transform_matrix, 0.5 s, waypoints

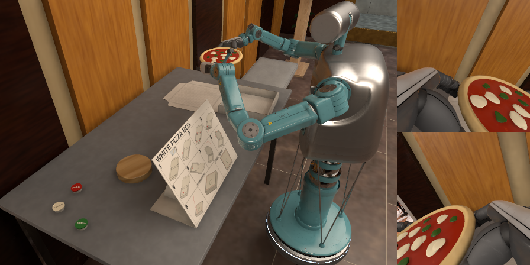R 581 -106 317, 0 90 -44, 100 -3 -5, 96, tips 16 -10 123, 21 97 126, 4 106 126. L 581 36 318, -1 -90 -43, -100 -1 4, 96, tips 17 7 123, 21 -105 124, 4 -106 125. Base. Camera 170 1242 885, 30 -75 -59, -93 -37 -2
right matrix: 0.056 0.998 0.004 0.581 0.438 -0.028 0.899 -0.106 0.897 -0.048 -0.438 0.317; gripper: 0.096; thumb: 0.016 -0.010 0.123; index: 0.021 0.097 0.126; middle: 0.004 0.106 0.126
left matrix: 0.044 -0.999 -0.007 0.581 -0.434 -0.013 -0.901 0.036 0.900 0.043 -0.434 0.318; gripper: 0.096; thumb: 0.017 0.007 0.123; index: 0.021 -0.105 0.124; middle: 0.004 -0.106 0.125
base: 0.000 0.000 0.000

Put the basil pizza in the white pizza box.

right matrix: 0.053 0.999 0.004 0.580 0.441 -0.027 0.897 -0.106 0.896 -0.045 -0.442 0.318; thumb: 0.015 -0.012 0.123; index: 0.021 0.097 0.127
left matrix: 0.046 -0.999 -0.006 0.580 -0.435 -0.014 -0.901 0.036 0.899 0.044 -0.435 0.318; thumb: 0.019 0.007 0.123; index: 0.021 -0.106 0.124
base: -0.002 -0.008 -0.002
